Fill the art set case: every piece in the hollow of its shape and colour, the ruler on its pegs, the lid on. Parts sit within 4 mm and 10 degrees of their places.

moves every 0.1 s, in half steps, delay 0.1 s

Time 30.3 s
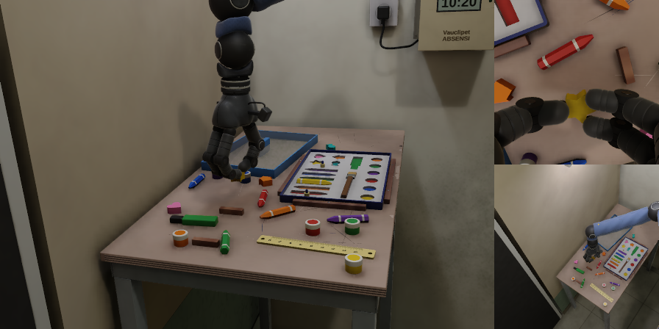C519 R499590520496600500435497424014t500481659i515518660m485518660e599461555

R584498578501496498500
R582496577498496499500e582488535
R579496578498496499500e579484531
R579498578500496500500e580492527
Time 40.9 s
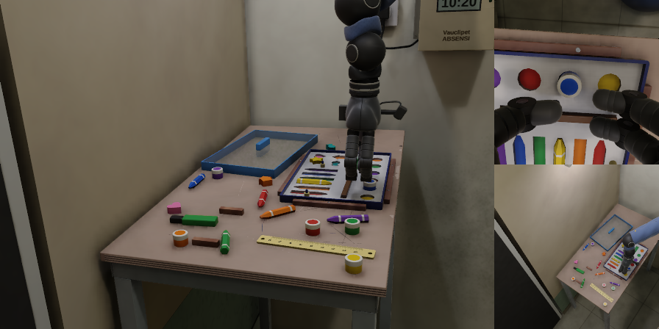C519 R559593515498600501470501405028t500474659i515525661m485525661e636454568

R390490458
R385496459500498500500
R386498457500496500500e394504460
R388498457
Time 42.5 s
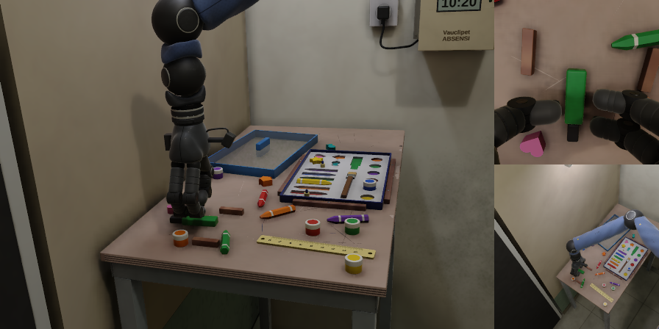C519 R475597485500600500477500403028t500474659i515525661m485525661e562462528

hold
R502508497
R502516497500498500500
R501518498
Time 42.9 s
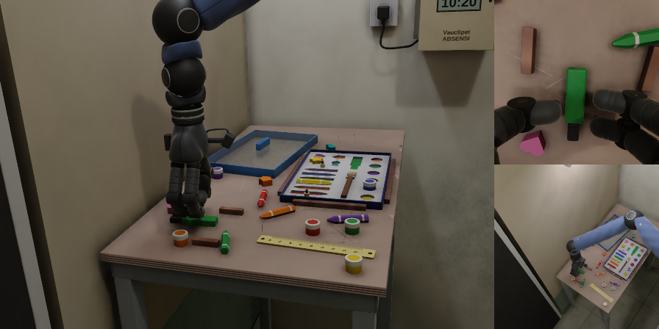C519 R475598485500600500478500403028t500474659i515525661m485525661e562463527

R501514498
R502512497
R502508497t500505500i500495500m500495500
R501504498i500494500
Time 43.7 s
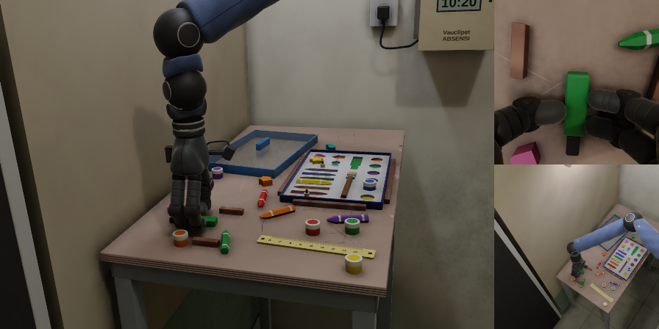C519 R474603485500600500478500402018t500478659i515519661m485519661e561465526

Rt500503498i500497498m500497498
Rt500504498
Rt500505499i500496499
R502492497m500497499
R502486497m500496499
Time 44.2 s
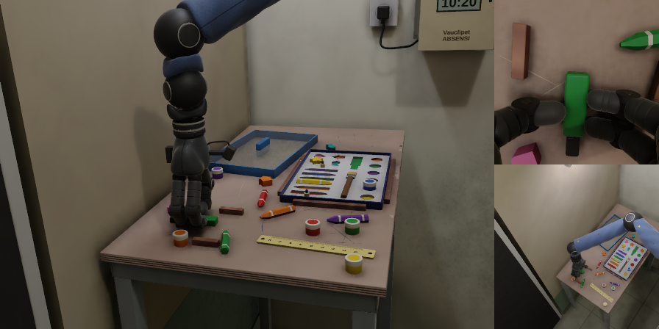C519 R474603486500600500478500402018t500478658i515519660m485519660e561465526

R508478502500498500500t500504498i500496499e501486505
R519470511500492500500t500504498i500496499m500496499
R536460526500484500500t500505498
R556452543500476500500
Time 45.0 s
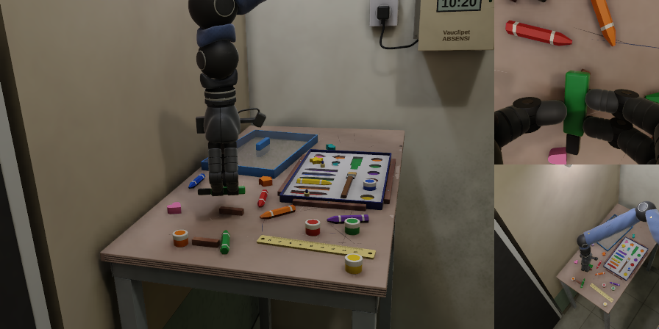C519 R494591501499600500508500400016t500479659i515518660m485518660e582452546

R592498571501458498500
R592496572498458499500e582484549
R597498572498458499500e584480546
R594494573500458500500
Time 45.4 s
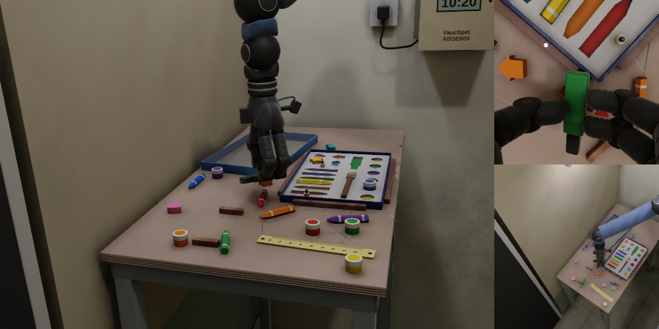C519 R515592518499600500540500408016t500479659i515518660m485518660e602447558

R594496573500458500500
R592498571500458500500
R594498573501458498500
R592496571501458498500
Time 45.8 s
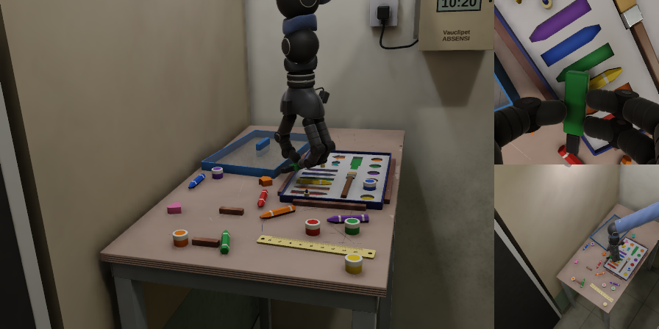C519 R536591535499600500568500426016t500479659i515518660m485518660e625445566

R592504571501458498500
R592518571500458500500
R587526566500462500500
R577524558500466500500e582534507
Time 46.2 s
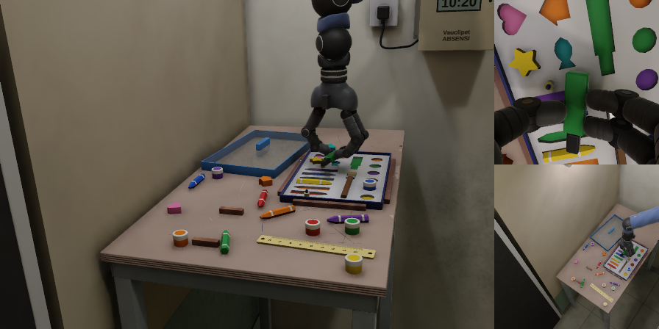C519 R553593550499600500586500448016t500479659i515518660m485518660e641445570

R561516546501472498500e567528505
R547512535501480498500
R524504519500490500500
R507498504
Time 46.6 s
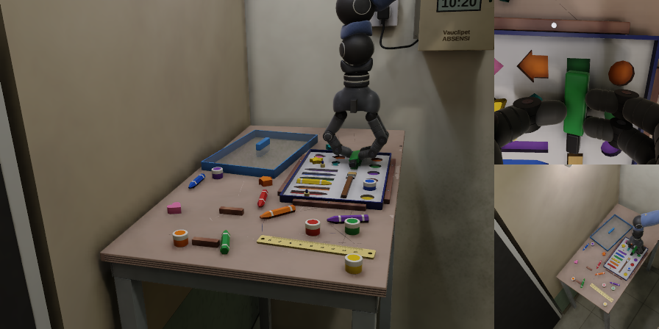C519 R568598561500600500595500469016t500479659i515518660m485518660e657449571

hold
R502496497
hold
hold
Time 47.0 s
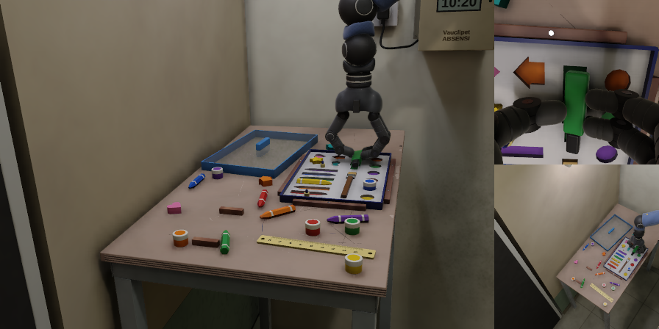C519 R568599562500600500595500469016t500479659i515518660m485518660e657449571

R501498498502498501500
R500498500502498504500
R500500500501500505500
R500500500502500508500
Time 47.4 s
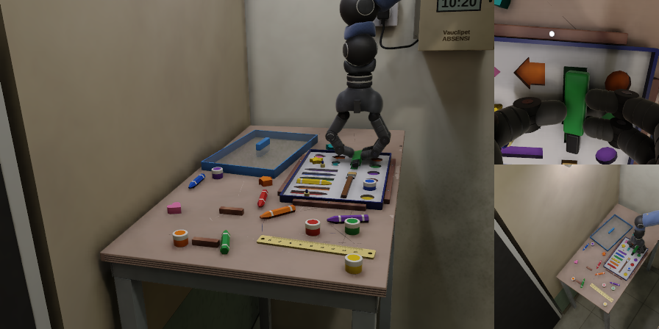C519 R568599562499600500595501470016t500479659i515518660m485518660e658450571

R500500500502500508500t500505496m500497499
R501500498
R499504497
R501506498t500504497i500497499m500498499
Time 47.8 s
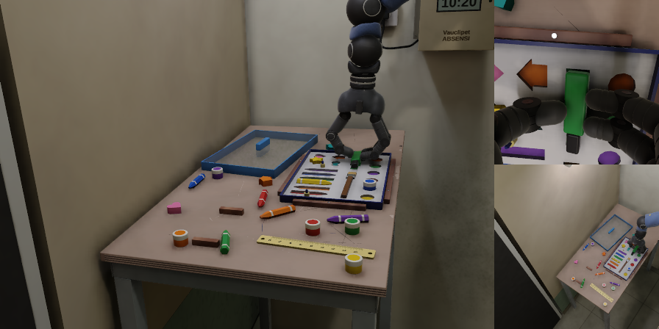C519 R568600562494600501595506470016t500479658i515518660m485518660e660450571

R501504498t500501500i500499500m500499500
R502500497t500499500i500501500m500501500
R502498497t500498500i500502500m500502500
Rt500496500i500504500m500504500
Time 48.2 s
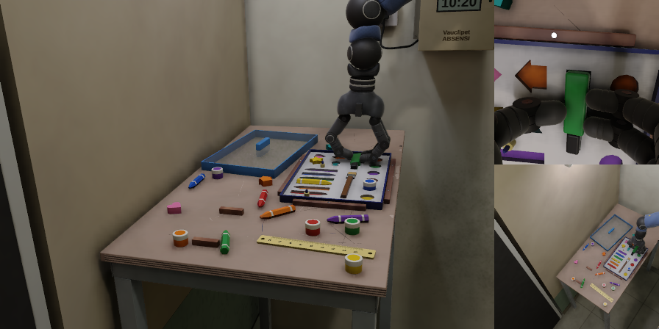C519 R568601562494600501595506470018t500478658i515518660m485518660e660450571

Rt500495500i500505500m500505500
Rt500497500
Rt500499500
R502494497
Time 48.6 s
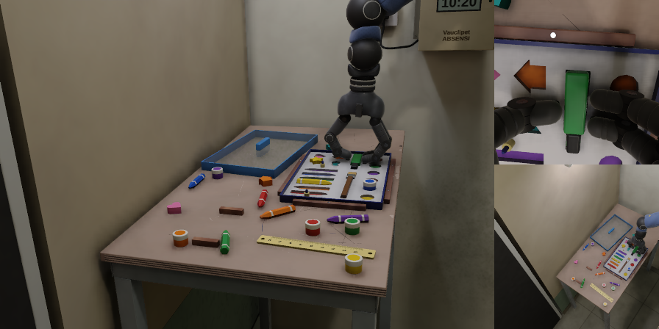C519 R568601562494600501595506470027t500474658i515523660m485523660e660450571

R502488497
R498478496t500502501i500499500m500499500
R485468491500502500500
R468462483500504500500
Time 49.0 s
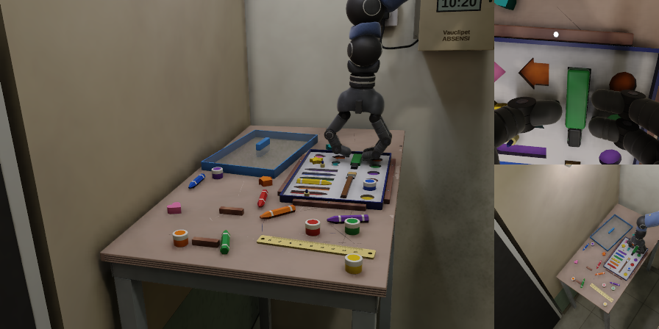C519 R566597562494600501595506469025t500475659i515523660m485523660e661450571

R446458473501506498500t500501500
R427462463499508497500
R412480457499508497500e400496492
R400494452499508497500e387500486
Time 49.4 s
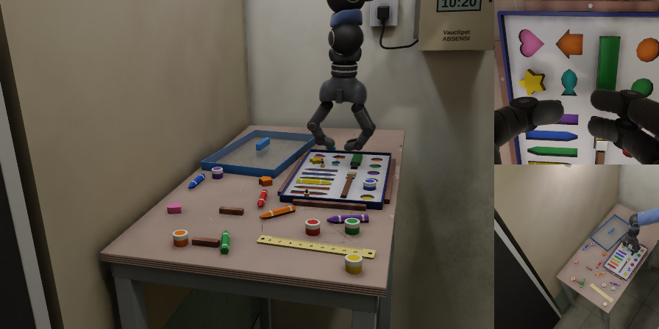C519 R551591554495600501593505464024t500476659i515523660m485523660e646448570

R397496450499510497500e380508479
R397498450499512497500e383510474
R399506451499510497500
R403514452499510497500
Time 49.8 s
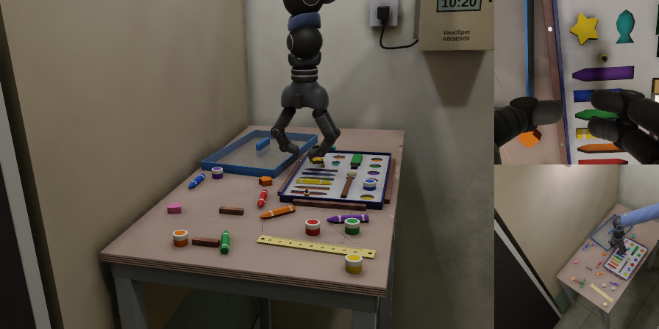C519 R528592544498600500590501457024t500476659i515523660m485523660e620450564

R414518456501508498500
R430520465500506500500
R450512475500506500500
R471504483
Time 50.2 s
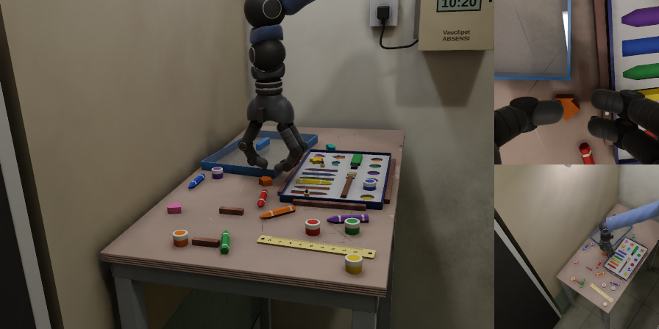C519 R511596536500600500587499451024t500476659i515523660m485523660e602454557

R487500490
hold
R501496498
hold
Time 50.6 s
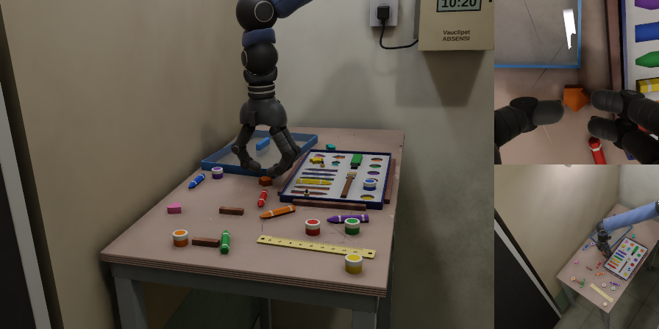C519 R509597535500600500587500451024t500476659i515523660m485523660e601455556

hold
R501504498
R502512501
R502516501e490508494
R501516498t500504500i500495500m500496500
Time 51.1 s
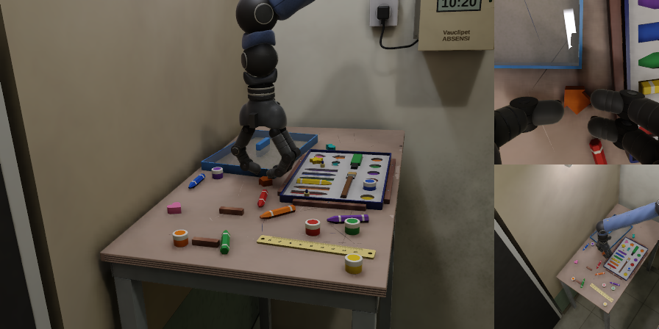C519 R509599536500600500587500451024t500476659i515523660m485523660e600455556

R501510498t500505500m500495500
Ri500495500m500495500
Rt500504500i500495500m500495500
R502498497i500495500m500495500
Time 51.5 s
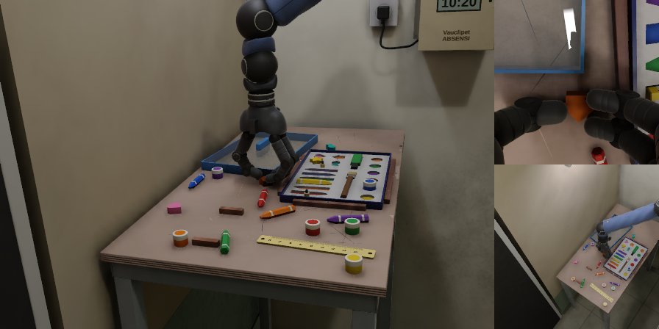C519 R509601536500600500587500451015t500480659i515518660m485518660e599456556

Rt500500499i500499499m500499499
Rt500502497i500498498m500499498
Rt500504497i500497498m500498498
Rt500503498i500498499m500499499
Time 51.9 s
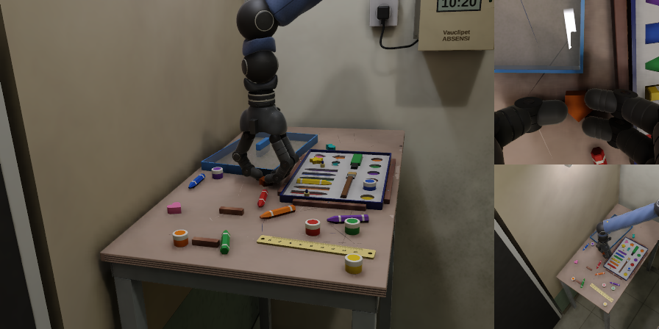C519 R509602536500600500587500451015t500480659i515517660m485517660e599456556

R501492498t500504498i500496499m500497499
R501486498
R508478502500496500500
R520468510500490500500
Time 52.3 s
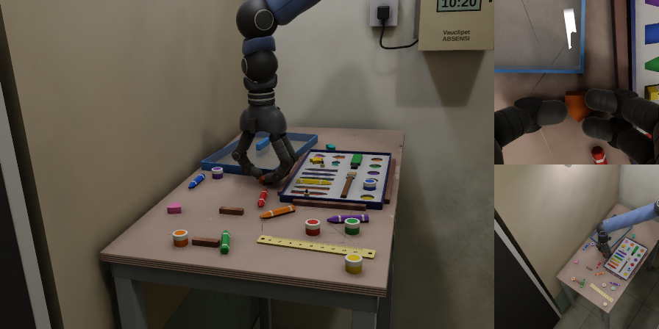C519 R509600536500600500588500452014t500480659i515517661m485517660e600455556

R534458520500482500500
R552452533500474500500
R569460548500464500500
R580476557498456499500t500505498i500496498
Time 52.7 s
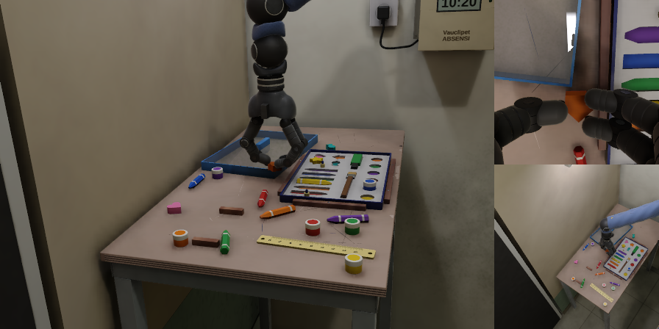C519 R518592543500600500594501467014t500480659i515517661m485517660e613449562

R588488559498452499500e575482526
R590496561500452500500t500505497i500495497m500496498e577482523
R590504561500452500500e583508521
R590516561498452499500e580522518
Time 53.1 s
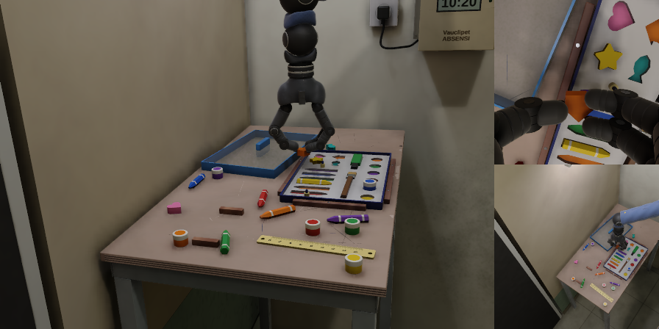C519 R538590556499600500600501503014t500480659i515517661m485517660e632446568

R584526557501456498500
R572522550500460500500
R556514538500468500500
R540510526500478500500
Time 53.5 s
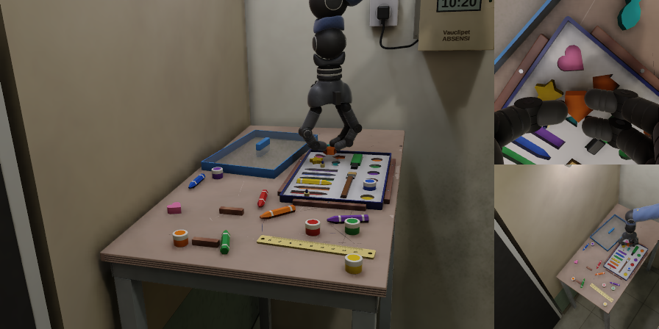C519 R555596569500600499594500535014t500480659i515517660m485517660e646448570

R522504513500488500500
Ri500496498m500497499e507510500
R503496499503500499500t500504498m500498499
hold
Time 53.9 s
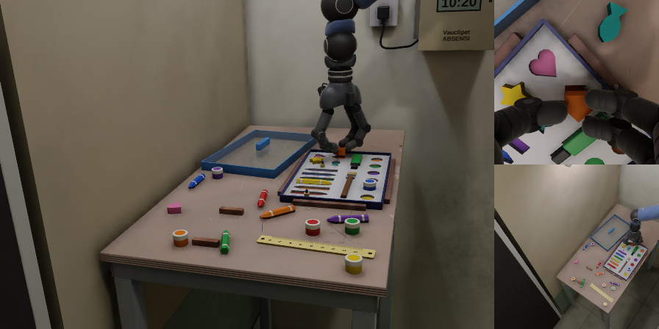C519 R559597572500600499591500542014t500480659i515517660m485517660e649449570

hold
R501498498499500502500
R501500498497502505500
R501502498497504510500
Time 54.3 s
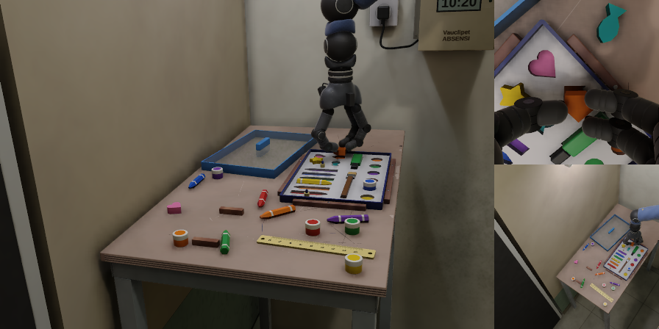C519 R559597572499600499591501542014t500480659i515517660m485517660e650449570

R501502498497506512500
R500500500497506510500
R501500498499504506500
R499502497
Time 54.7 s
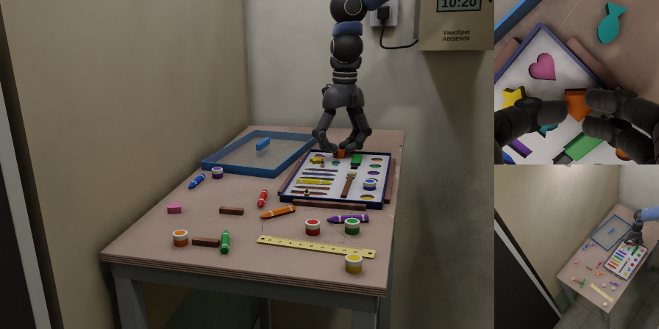C519 R559598573493600497592508539014t500480659i515517660m485517660e655450571

R502504497499500502500t500503499i500497499
Rt500501500i500499500m500499500
R501498498t500499500i500501500m500501500
Rt500498500i500503500m500503500
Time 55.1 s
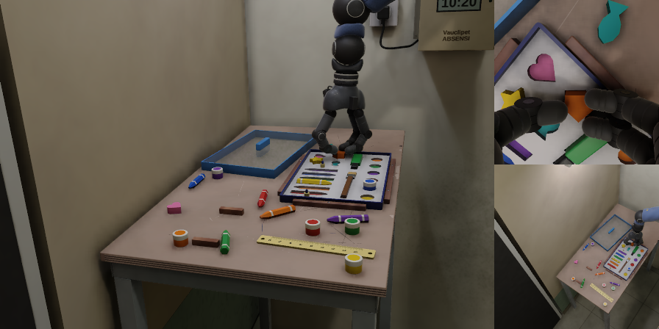C519 R559599573491600497592509538014t500480659i515517661m485517660e656451571

Rt500496500i500504500m500504500
Rt500497500i500504500m500504500
Rt500499499
hold
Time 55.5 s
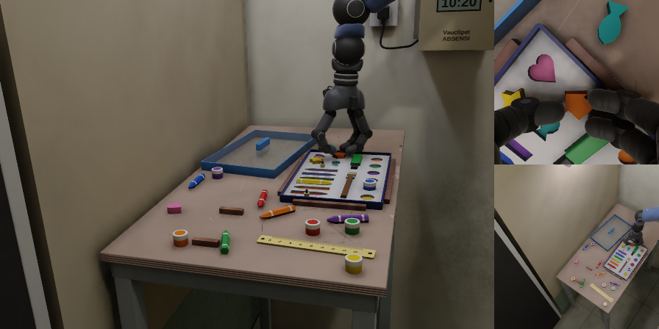C519 R559600573491600497592509538022t500476659i515521661m485521660e656451571

R502490497
R501480498t500502500i500499499
R499470509501506498500m500499500
R501464522500516496500
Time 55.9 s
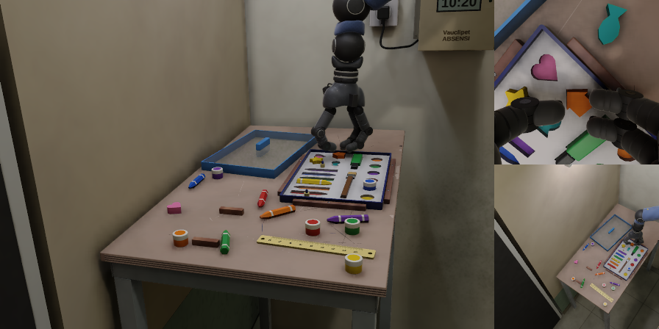C519 R558596574492600497593509536021t500478659i515521660m485521660e657450571

R500474539500526493500i500499500
R496490554501534491500m500499500
R493506559502536492500
R494516557502536492500
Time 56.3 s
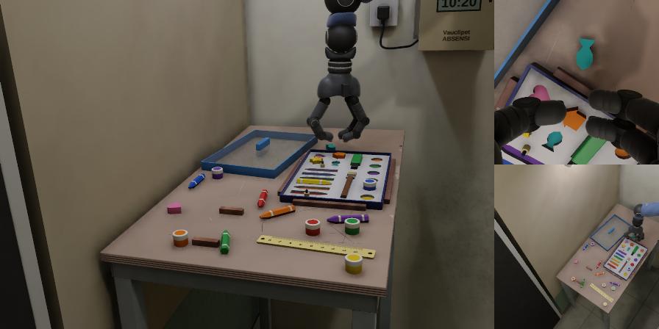C519 R558594585496600498599504514019t500478659i515520660m485520660e652450571

R499514544502530492500e456510495
R500506528503520495500e465504496
R500498512
R502496501
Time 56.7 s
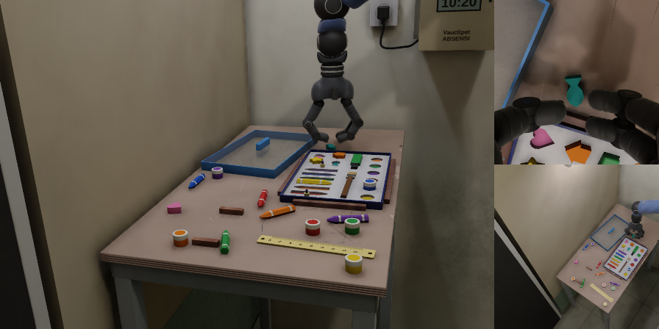C519 R557597592500600499600500497019t500478659i515520660m485520660e647451570

R502496497502500501500
hold
R501498498
R499506502
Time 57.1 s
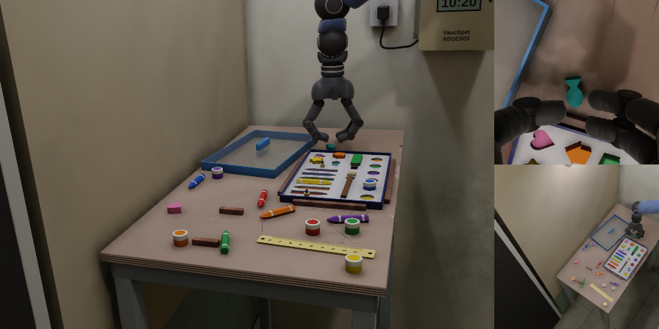C519 R557597592500600500600500497019t500478659i515520660m485520660e647451570

R498512503
R499514502
R501514498t500504500i500496500m500496500
R504508498t500505500i500495500m500495500
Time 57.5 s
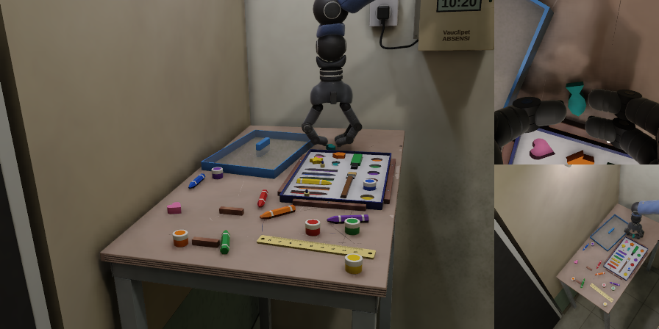C519 R557601593500600500600500497017t500479659i515519660m485519660e644452570

R504502498i500495500m500495500
Rt500504500i500495500m500495500
Rt500503500i500495500m500495500
Rt500499500i500500499m500500499
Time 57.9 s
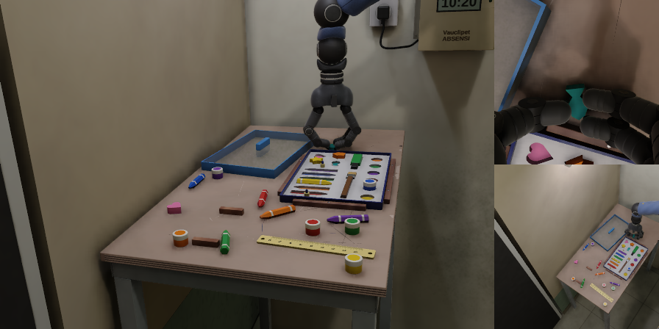C519 R557602593500600500600500497009t500483660i515514661m485514661e645453570

Rt500501498i500499499m500499499
R501496498t500503497i500498498m500498498
R501490494500512500500t500504497m500497499
R500482488500526500500t500505497i500496498m500496498
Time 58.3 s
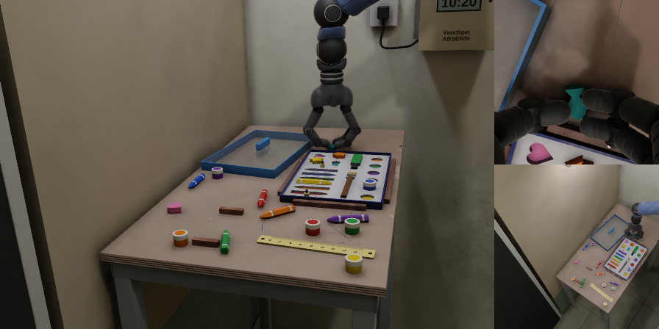C519 R557601593500600500600500494009t500483658i515514660m485514660e645453570

R500472484500544500500
R499464478500560500500
R499456474501574498500
R500454472501584498500e509492501
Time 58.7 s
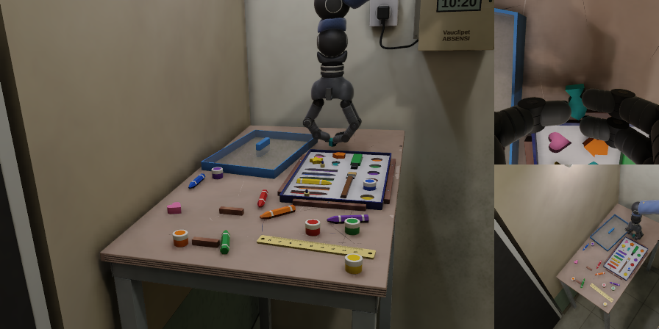C519 R557594589500600500588500452009t500483658i515514660m485514660e649452570

R500466472500588500500
R500484469500588500500
R500494469500590500500
R499496471500588500500
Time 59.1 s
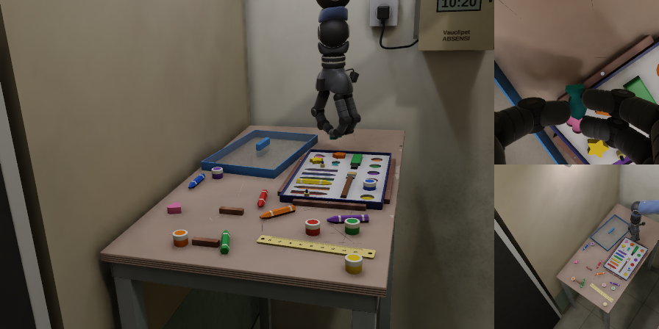C519 R556590583499600500537500407009t500483658i515514660m485514660e652452570

R500498472501588498500e491508499
R499496471500588500500e496506500
R499494471500588500500e498510499
R501496470500588500500e498510499
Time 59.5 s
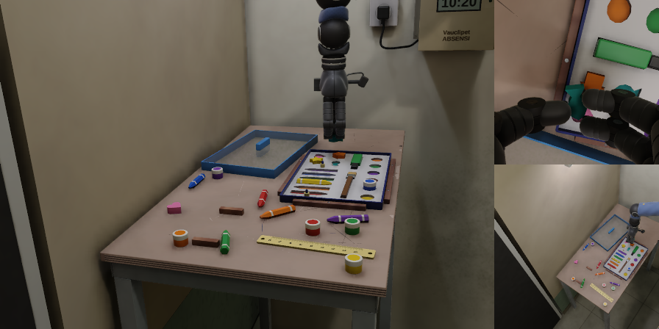C519 R556590577500600500470500405009t500483658i515514660m485514660e653454570

R499496471500588500500e494512499
R501498470500588500500e498512499
R499496471500588500500e498508499
R500496472500588500500e491510499
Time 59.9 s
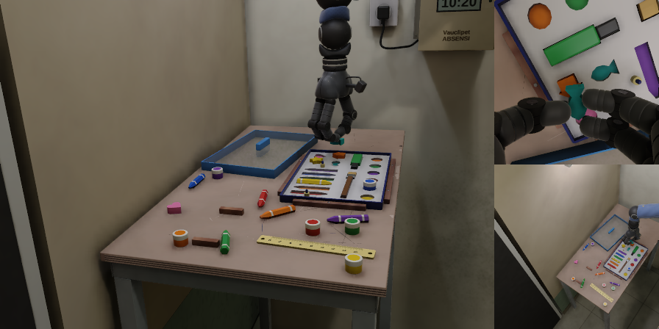C519 R555590571500600500417500445009t500483658i515514660m485514660e653455570

R501502470500588500500
R500514469500588500500
R500522472500586500500
R499524474500578500500
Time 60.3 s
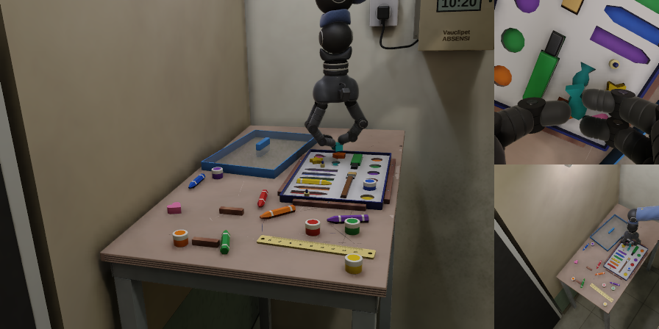C519 R555593565500600500400500508009t500483658i515514660m485514660e652458570

R499518478500566500500e488512497
R500510484500546500500
R501506487500528500500
R502502492500514500500
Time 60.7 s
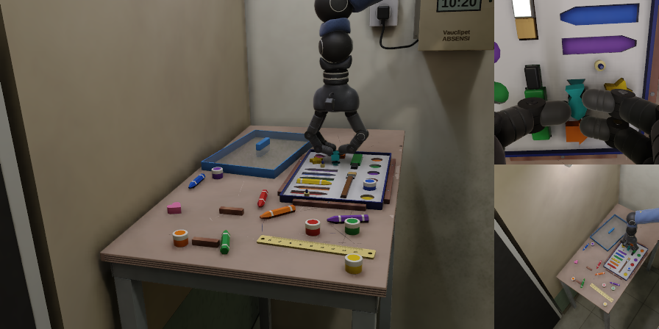C519 R555597562501600500411501545009t500483658i515514660m485514660e650460570

hold
hold
hold
R501498498502500501500
R499502497502500504500
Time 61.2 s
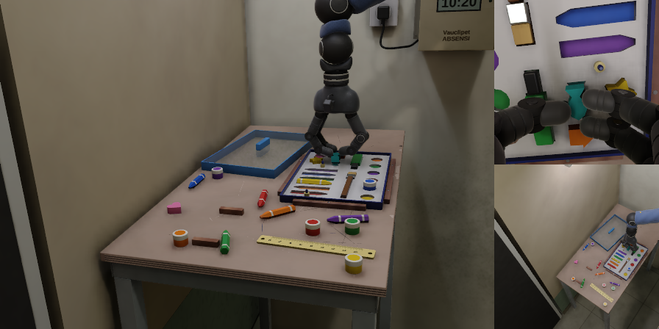C519 R555597562500600500412500547009t500483658i515514660m485514660e651461570

R499504497
R501504498502500501500
R501504498
R501504498502500501500
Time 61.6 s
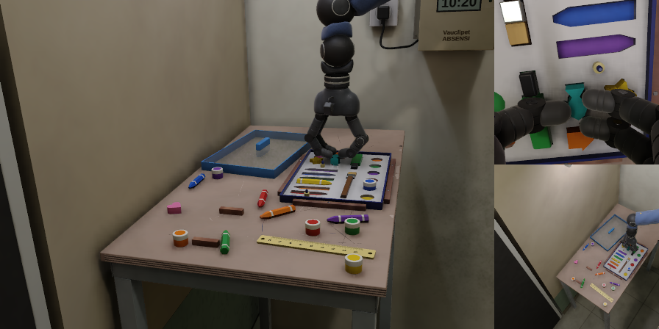C519 R555599562499600501412498547009t500483658i515514660m485514660e651461569

R502504497
R502504497t500503499i500497499
R502502497t500501500i500499500m500499500
R501500498t500499500i500501500m500501500
